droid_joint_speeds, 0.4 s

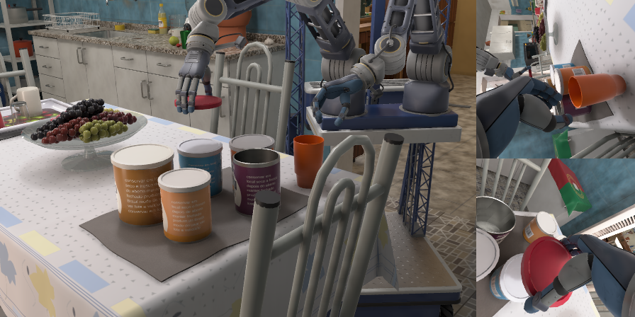R joints 36 40 -16 66 38 46 -46, 713 -562 217, 0 1 -100, 94 -33 0, 81, tips 13 -18 99, 18 96 100, 4 92 104, -10 91 102. L joints -36 32 -7 101 -80 -36 9, 684 -266 162, 60 -29 -74, 30 95 -13, 28, tips 12 -19 104, 17 -59 105, 3 -60 105, -10 -60 102. Torso joints 420. Camera 1828 -471 493, -94 -1 -35, 0 100 -3

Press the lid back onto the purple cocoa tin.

[-0.61, -0.01, -0.34, 0.19, -0.23, -0.32, 0.84, 0.00, 0.000, 0.000, 0.000, 0.000, 0.000, 0.000, 0.000, 0.000, 0.000, 0.000, 0.000, 0.000, 0.18, -0.35, -0.08, 0.37, -0.19, -0.20, 0.00, 0.65, 0.000, 0.000, 0.000, 0.000, 0.000, 0.000, 0.000, 0.000, 0.000, 0.000, 0.000, 0.000, 0.000]
